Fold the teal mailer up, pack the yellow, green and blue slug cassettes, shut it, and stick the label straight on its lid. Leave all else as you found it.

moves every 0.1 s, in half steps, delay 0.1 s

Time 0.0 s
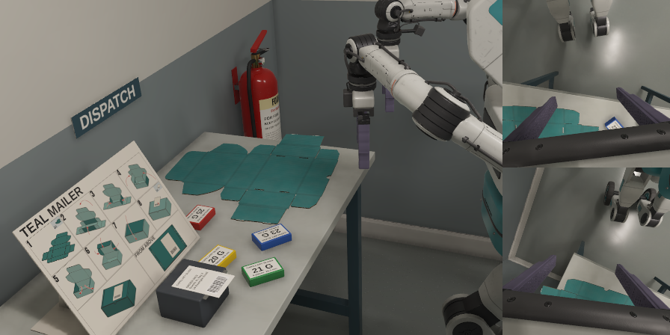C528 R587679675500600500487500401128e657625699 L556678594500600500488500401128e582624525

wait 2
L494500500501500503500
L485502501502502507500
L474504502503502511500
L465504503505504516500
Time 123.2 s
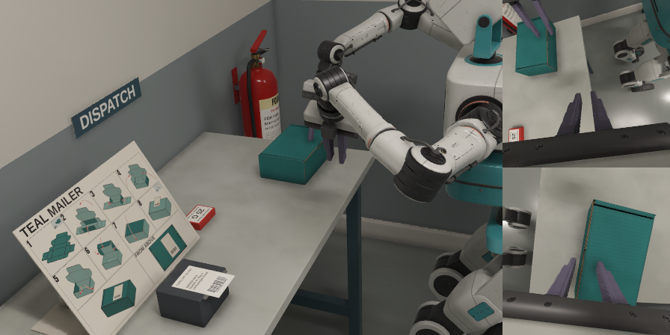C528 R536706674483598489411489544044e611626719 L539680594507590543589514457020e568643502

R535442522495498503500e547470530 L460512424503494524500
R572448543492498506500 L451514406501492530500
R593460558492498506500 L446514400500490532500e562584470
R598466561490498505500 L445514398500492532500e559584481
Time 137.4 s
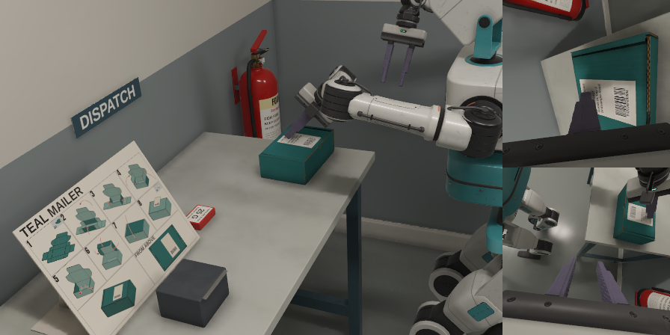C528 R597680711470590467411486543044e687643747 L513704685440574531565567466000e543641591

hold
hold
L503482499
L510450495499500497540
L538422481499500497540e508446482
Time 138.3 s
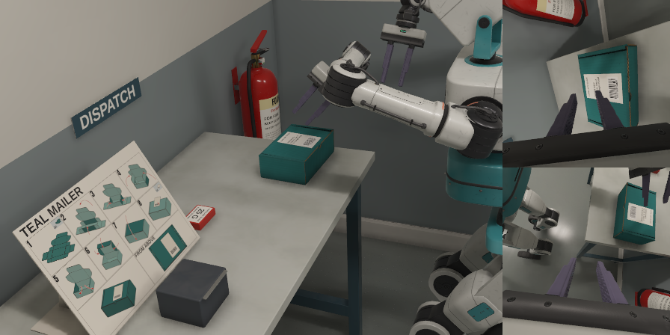C528 R597680712470590467411486543044e687643747 L526686679443576531568565465049e544628586

L557458468
L531478483497498497500
hold
hold
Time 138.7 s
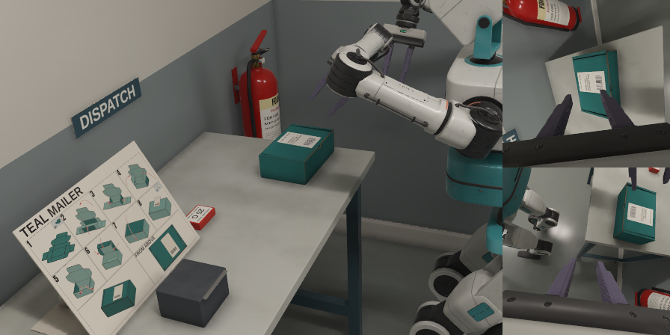C528 R597680711470590467411486543044e687643747 L538676672445578529569562463061e547621583

L500500500
hold
hold
hold
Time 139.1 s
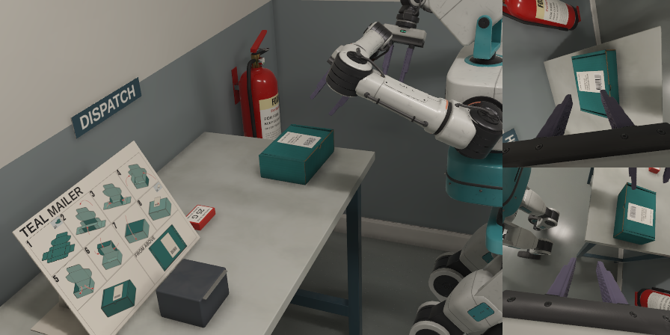C528 R596680712470590467411486543044e687643747 L538676672445579528570561463061e547621583

hold
hold
hold
hold
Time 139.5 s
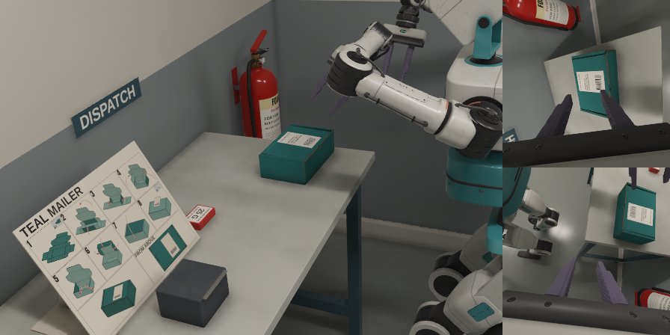C528 R596680712470590467411486543044e687643747 L538676672445579528570561463061e547621583

done
